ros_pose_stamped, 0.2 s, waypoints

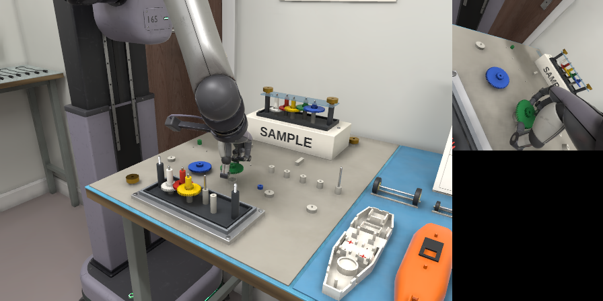R 457 -142 23, 0 0 -100, -26 96 0, 23, tips 14 14 91, 14 64 91, 5 37 54, -9 35 49. Base. Camera 822 -649 342, -55 73 -40, 80 60 0
pose: {position: {x: 0.4571, y: -0.1422, z: 0.0232}, orientation: {x: -0.132, y: 0.991, z: 0.000, w: 0.001}}
gripper: {position: 0.0233}
thumb: {thumb_x: 0.0136, thumb_y: 0.0142, thumb_z: 0.0907}
index: {index_x: 0.0136, index_y: 0.0635, index_z: 0.0912}
middle: {middle_x: 0.0055, middle_y: 0.0367, middle_z: 0.0543}
ring: {ring_x: -0.0086, ring_y: 0.0350, ring_z: 0.0490}
base: {forward: 0.0000, left: 0.0000, turn_left: 0.000}

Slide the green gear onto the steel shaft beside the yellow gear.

pose: {position: {x: 0.4572, y: -0.1438, z: 0.0353}, orientation: {x: -0.133, y: 0.991, z: 0.000, w: 0.001}}
gripper: {position: 0.0082}
thumb: {thumb_x: 0.0141, thumb_y: 0.0206, thumb_z: 0.0890}
index: {index_x: 0.0146, index_y: 0.0566, index_z: 0.0894}
middle: {middle_x: 0.0055, middle_y: 0.0372, middle_z: 0.0533}
ring: {ring_x: -0.0086, ring_y: 0.0355, ring_z: 0.0479}
base: {forward: -0.0002, left: 0.0000, turn_left: 0.000}
